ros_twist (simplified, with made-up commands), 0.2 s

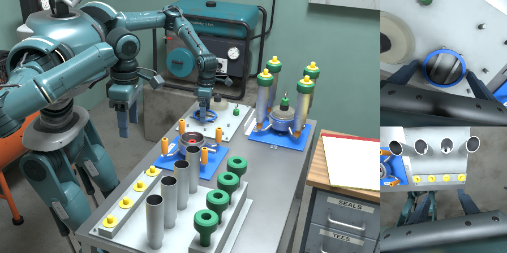R 347 -354 273, 1 1 -100, -2 -100 -1, 62. L 457 222 22, 0 0 -100, 0 -100 0, 108. Base. Camera 650 -1209 783, -15 86 -49, 98 18 2

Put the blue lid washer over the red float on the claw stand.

right_twist: {linear: {x: 0.000, y: 0.000, z: 0.000}, angular: {x: 0.00, y: 0.00, z: 0.00}}
right_gripper: {position: 0.062}
left_twist: {linear: {x: 0.000, y: 0.000, z: 0.000}, angular: {x: 0.00, y: 0.00, z: 0.00}}
left_gripper: {position: 0.071}
cmd_vel: {linear: {x: 0.000, y: 0.000}, angular: {z: 0.00}}
